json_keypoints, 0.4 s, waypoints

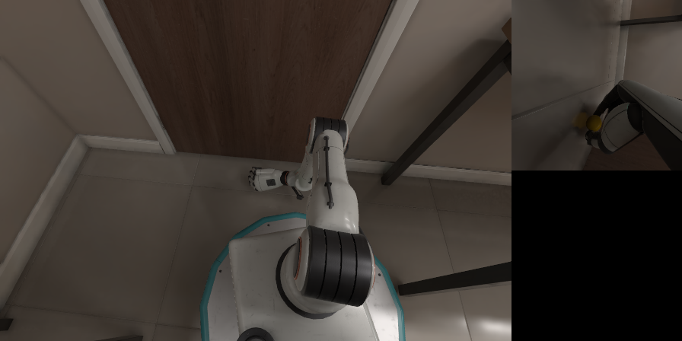R 615 31 24, 76 20 -62, -25 97 1, 18, tips 21 37 176, 22 93 178, 9 61 102, -14 57 91, -30 55 82. Base. Head -10 60. Camera 7 144 1149, 49 -9 -87, -17 -98 0
{"arm": {"points": [523.9, 6.0, 98.5, 619.6, 12.1, 23.9, 609.9, 49.1, 24.2], "thumb": [21.2, 37.4, 176.0], "index": [21.9, 92.6, 177.7], "middle": [9.2, 61.2, 102.2], "ring": [-13.9, 56.9, 90.7], "little": [-30.1, 55.4, 81.6]}, "base": [0.0, 0.0, 0.000], "head": [-0.175, 1.048]}

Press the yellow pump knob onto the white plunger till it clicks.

{"arm": {"points": [519.3, 4.8, 110.1, 613.5, 18.1, 36.0, 607.5, 40.5, 36.1], "thumb": [22.2, 48.5, 173.5], "index": [22.9, 82.8, 175.2], "middle": [9.3, 61.3, 94.8], "ring": [-13.7, 57.8, 84.3], "little": [-29.3, 56.9, 76.3]}, "base": [-0.2, -0.1, 0.000]}
